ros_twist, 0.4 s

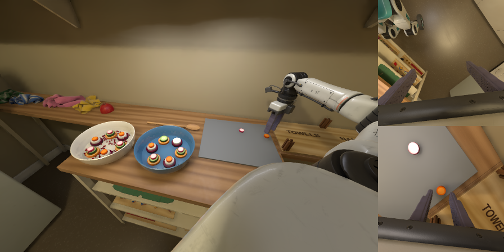R 218 -730 911, 0 0 -100, -24 -97 0, 42. L 304 447 1235, 0 0 -100, 0 100 0, 128. Base. Head -43 38. Camera 133 -59 1338, 58 -54 -61, -68 -73 0

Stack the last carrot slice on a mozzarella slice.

right_twist: {linear: {x: 0.002, y: -0.001, z: -0.089}, angular: {x: -0.01, y: -0.01, z: 0.00}}
right_gripper: {position: 0.042}
left_twist: {linear: {x: 0.000, y: 0.000, z: 0.000}, angular: {x: 0.00, y: 0.00, z: 0.00}}
left_gripper: {position: 0.128}
cmd_vel: {linear: {x: 0.000, y: 0.000}, angular: {z: 0.000}}
head: {pan: 0.00, tilt: 0.00}
